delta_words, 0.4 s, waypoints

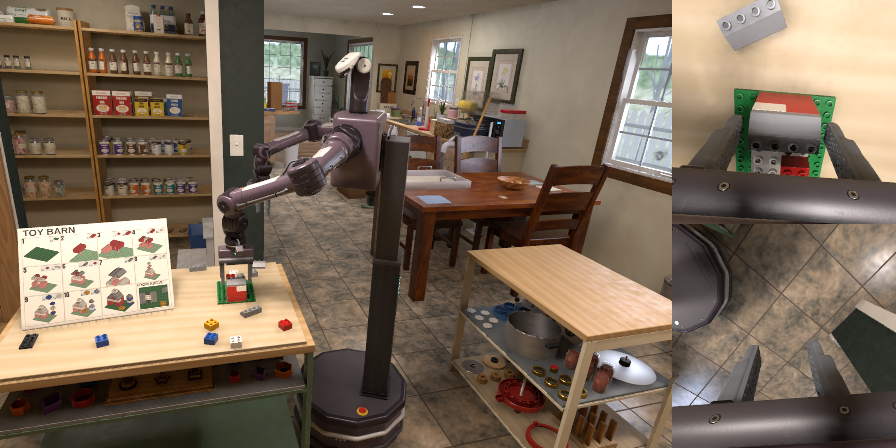R -312 665 2022, 0 100 0, -88 0 48, 44. L -298 696 1357, 0 100 0, -97 0 -26, 77. Base. Camera 789, 2 33 94, 100 -5 0

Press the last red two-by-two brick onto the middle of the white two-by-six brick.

R down 1 L right 19 up 46 near 16 ccw 2 close 26 B500500500
